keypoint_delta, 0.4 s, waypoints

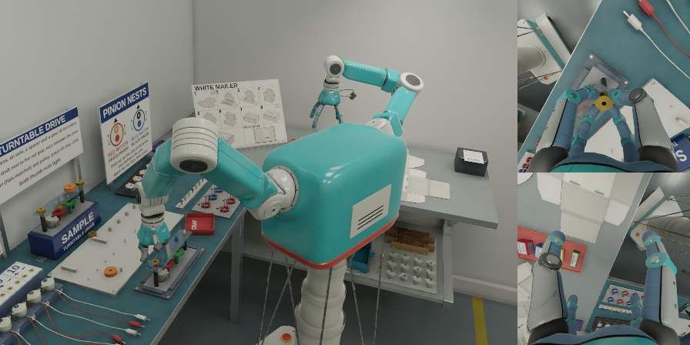R 292 681 1756, -2 100 0, -71 -1 -70, 126, tips 0 -73 123, 72 0 123, 0 72 123, -72 0 123. L -244 838 1059, -1 100 -1, -45 -1 -89, 20, tips 0 17 122, 16 0 122, 0 -16 122, -17 0 122. Base. Camera 925, 2 46 89, 100 -5 0

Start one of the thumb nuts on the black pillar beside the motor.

R500500500 L500504500506500513493500486t500485492i478499487m500521488r523499486 B500500500
